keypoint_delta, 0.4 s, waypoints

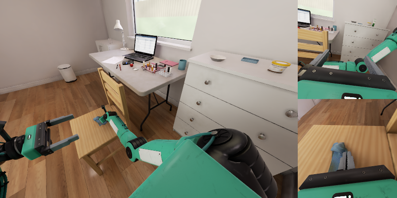R -434 707 620, -68 58 44, 53 -2 85, 2. L -299 326 239, 79 8 61, 61 2 -79, 110. Camera 1178, 0 62 79, 100 0 0

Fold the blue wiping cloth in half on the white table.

R498435475502508493492502488 L500500500500500500500499500
